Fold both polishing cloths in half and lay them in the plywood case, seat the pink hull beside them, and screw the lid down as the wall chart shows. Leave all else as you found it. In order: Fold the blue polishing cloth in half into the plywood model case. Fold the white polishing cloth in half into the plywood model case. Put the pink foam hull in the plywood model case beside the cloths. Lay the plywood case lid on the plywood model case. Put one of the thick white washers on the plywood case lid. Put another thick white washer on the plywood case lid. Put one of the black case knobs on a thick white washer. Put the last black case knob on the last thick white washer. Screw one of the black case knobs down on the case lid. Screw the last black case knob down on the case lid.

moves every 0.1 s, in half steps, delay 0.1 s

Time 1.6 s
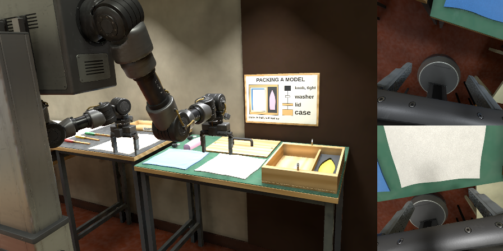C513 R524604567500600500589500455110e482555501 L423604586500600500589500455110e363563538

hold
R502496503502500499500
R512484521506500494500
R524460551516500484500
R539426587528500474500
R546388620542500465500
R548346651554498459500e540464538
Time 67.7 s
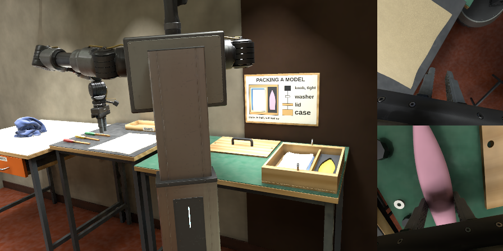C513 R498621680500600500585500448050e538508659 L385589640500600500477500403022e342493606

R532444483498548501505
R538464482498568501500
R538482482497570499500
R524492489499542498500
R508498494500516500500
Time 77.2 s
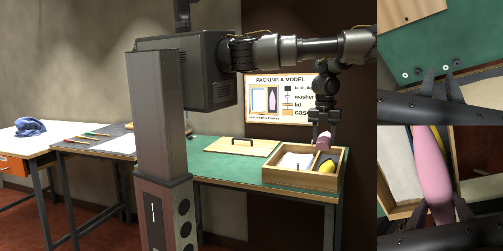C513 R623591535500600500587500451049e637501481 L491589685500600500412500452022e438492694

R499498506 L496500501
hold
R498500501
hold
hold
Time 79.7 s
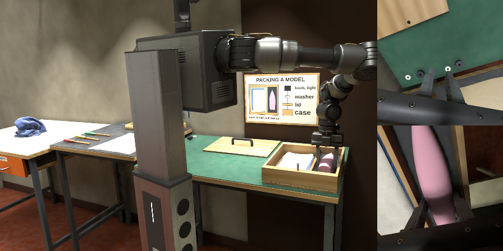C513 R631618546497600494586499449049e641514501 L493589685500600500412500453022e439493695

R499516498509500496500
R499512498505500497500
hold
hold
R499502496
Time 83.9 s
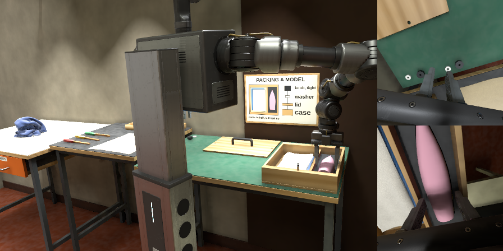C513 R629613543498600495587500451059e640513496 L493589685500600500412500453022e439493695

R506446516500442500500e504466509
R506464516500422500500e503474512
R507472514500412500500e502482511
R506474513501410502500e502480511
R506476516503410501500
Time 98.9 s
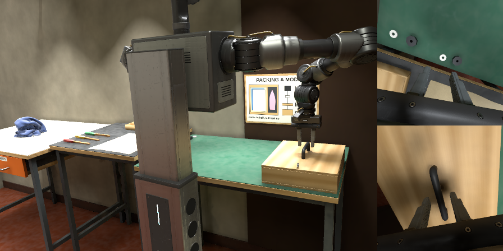C513 R616601563501600500414501550040e647503520 L478598696504600499469500405040e422498687

R512452507 L552542564502414492500
R517456511499502503500 L549540563503414493500e552534509
R518460512498504501500 L549540566503414493500
R521464513500506500500 L549540566503414493500
R522468514 L549542566504414495500
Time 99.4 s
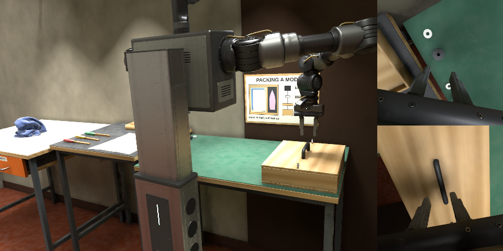C513 R620590565500600500414500552040e646496517 L491608712508600504542500409040e434507689

R521476513500504500500 L544542562505418497500
R517482511 L538538554507428496500
R513488508500502500500 L527528537505448497500
R505492504 L514512517503474498500
hold
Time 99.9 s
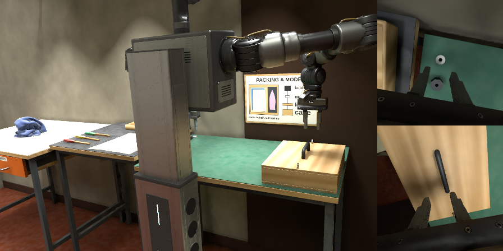C513 R624585568500600500416500554040e646492516 L500617725507599511585500448040e449518688

L498498501
hold
L501502504500500500500
L507512514500490500500
L512524526500482500500
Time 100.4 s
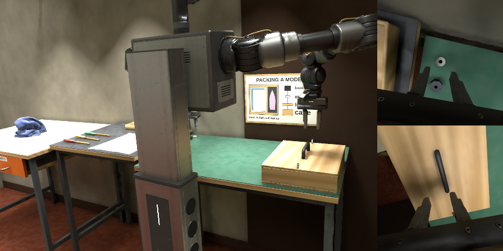C513 R624584568500600500416500554040e646492516 L500617726507599512586500449040e450519688

L510536522500486500500
L505542511
L501546502
L498542501e519522492
L500528500
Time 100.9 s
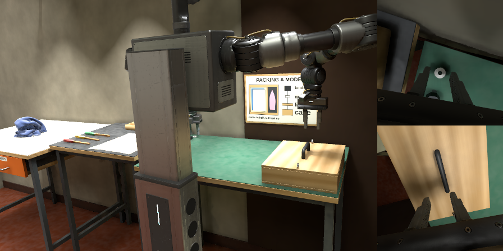C513 R624584568500600500416500554040e646492516 L502627729506599512590500456040e457526686

hold
hold
R500500500
hold
L498500501500500500460
hold
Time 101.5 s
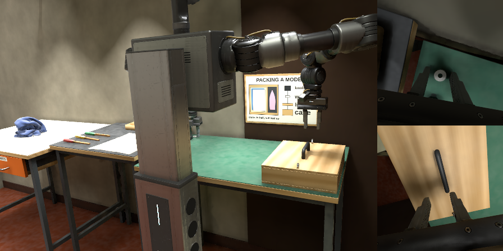C513 R624584568500600500416500554040e646492516 L502629729506599513590500456040e459527685

hold
hold
hold
hold
R494500513500494500500 L499492498
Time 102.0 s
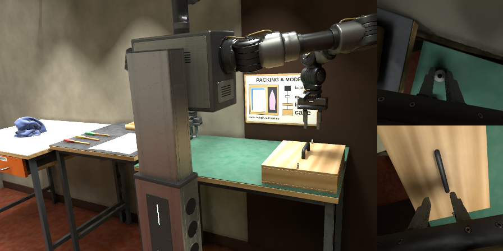C513 R624584568500600500416500554040e646492516 L502629729506599513590500456021e459527685

R484502534500480500500 L501480497
R473502561500464500500 L502466499
R463502582500450500500e491486602 L501458497
R455504595500442500500 L499452496500502500500
R454504600500440500500 L499446488500506500500
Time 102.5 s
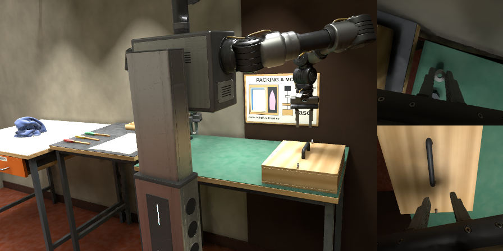C513 R618585581500600500404500529040e645491530 L502622728506599513590500456021e456524687

R453504599500440500500 L499444481498510501500
R454504598500438500500 L501444476498514501500
R455504599500438500500 L503446472500518500500
R455504599500440500500e454494600 L500450471500518500500e474460505
R454502600503440501500e447494598 L502450470498518501500
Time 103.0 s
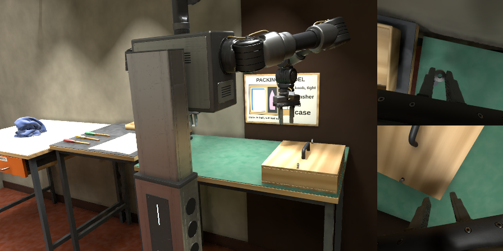C513 R607586606500600499403500477040e638490558 L502609723507599513584500446021e449515689

R454504600503438501500e444496593 L501448468498518501500
R455504599500438500500 L502448467500520500500
R456504596500440500500 L501450468500518500500
R454504598500438500500 L501450468498518501500
R455504599502438499500 L502450470497518499500
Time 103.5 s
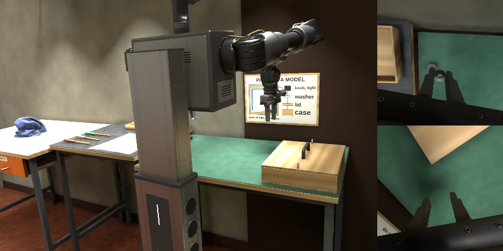C513 R595587630500600499428499431040e623489582 L502596716509599511575501434021e443505690

R455504599503440501500 L503454472498516501500
R457502594503442501500 L501460476500514500500
R462502583500448500500 L502466477500512500500
R469502566502458499500 L502470482500510500500
R481502544502474499500 L501480487500508500500
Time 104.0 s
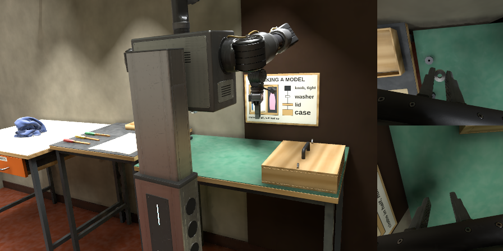C513 R585588653500600499469499405040e603490600 L503586709510599510566500425021e440499690

R492500520502488499500 L500490493
hold
R502500499
hold
R500500500 L500500500
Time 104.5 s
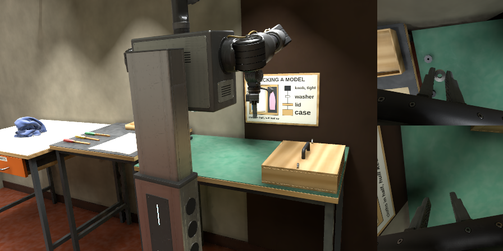C513 R583588657500600500477500403040e597491603 L503584708511599509564500423021e439498689

hold
B500500503
B500500510
B500500521
L496500501 B500500533
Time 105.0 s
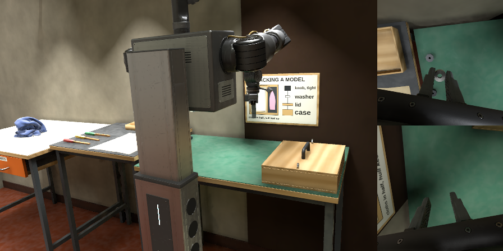C513 R581588659500600500479500402040e596491605 L500584708510599510565501424021e437498689

R495500503 B500500544
L494500502 B500500553
B500500562
R499498498 B500500569
R499498498 L499498498 B500500573
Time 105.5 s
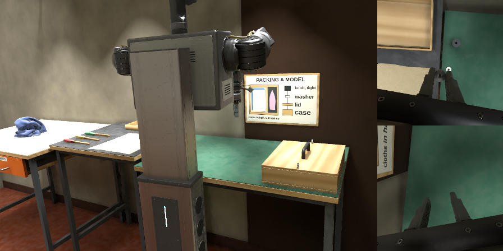C513 R557588675500600500498500400040e584491622 L468584708508599511579500438021e413498678

B500500577
B500500579
L499500498 B500500580
B500500577
B500500574
